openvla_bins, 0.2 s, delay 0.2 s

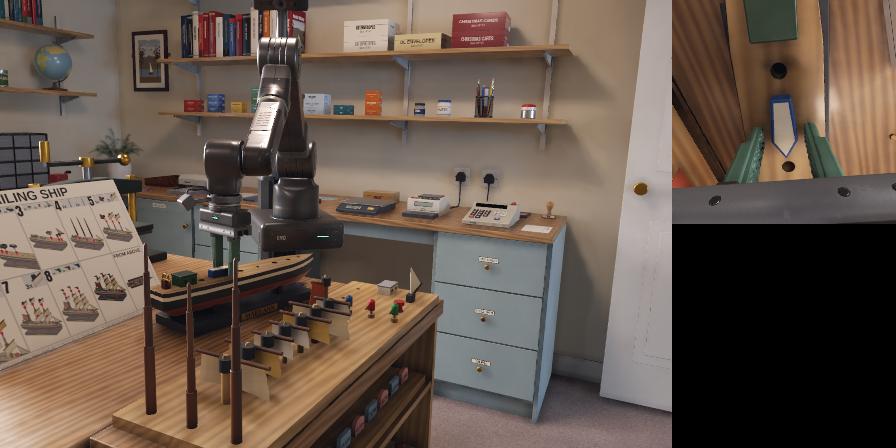R -228 90 1152, -2 98 18, -76 -13 63, 38. Base. Camera 403, 3 -98 -18

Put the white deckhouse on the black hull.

132 110 126 128 127 128 124 128 128 128
